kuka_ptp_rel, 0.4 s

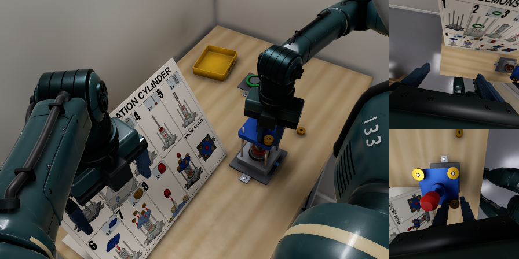R joints 70 36 -83 126 74 -95 162, 327 -98 148, 1 0 -100, -96 -28 -1, 28. L joints -32 128 40 117 119 -77 47, 385 262 316, 0 0 -100, 0 -100 0, 110. Torso joints 493. Base. Camera 88 381 794, 46 -47 -76, -76 -64 -6

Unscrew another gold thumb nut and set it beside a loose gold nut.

R: PTP_REL {A1 0.74, A2 -0.05, A3 -0.80, A4 -0.05, A5 0.31, A6 0.63, A7 -11.55}
R: GRIP(0.0)
